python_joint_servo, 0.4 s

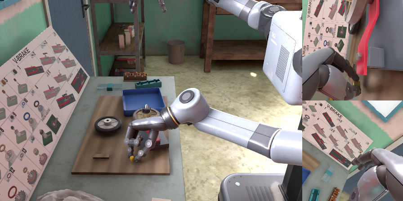R joints 84 71 -39 90 -103 96 -146, 575 -193 331, 0 0 -100, 100 0 0, 96, tips 17 -13 122, 29 106 123, 6 107 125, -18 107 121. L joints 27 77 -46 123 12 -57 35, 601 304 34, 39 50 -78, -88 46 -14, 0, tips 17 -34 124, 24 -57 125, 6 -44 68, -13 -41 61. Torso joints 469. Camera 522 952 581, 4 -87 -49, -100 -3 -1
right.servo_j([1.459, 1.233, -0.679, 1.562, -1.792, 1.675, -2.541])
right.gripper.move(0.096)
right.move_thumb(0.017, -0.013, 0.122)
right.move_index(0.029, 0.106, 0.123)
right.move_middle(0.006, 0.107, 0.125)
right.move_ring(-0.018, 0.107, 0.121)
left.servo_j([0.469, 1.344, -0.799, 2.145, 0.213, -0.999, 0.612])
left.gripper.move(0.000)
left.move_thumb(0.017, -0.034, 0.124)
left.move_index(0.024, -0.057, 0.125)
left.move_middle(0.006, -0.044, 0.068)
left.move_ring(-0.013, -0.041, 0.061)
torso.move(0.469)

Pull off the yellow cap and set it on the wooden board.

left.servo_j([0.464, 1.336, -0.803, 2.137, 0.203, -0.995, 0.614])
left.move_thumb(0.019, -0.038, 0.123)
left.move_index(0.024, -0.053, 0.123)
left.move_middle(0.006, -0.044, 0.067)
left.move_ring(-0.013, -0.041, 0.060)
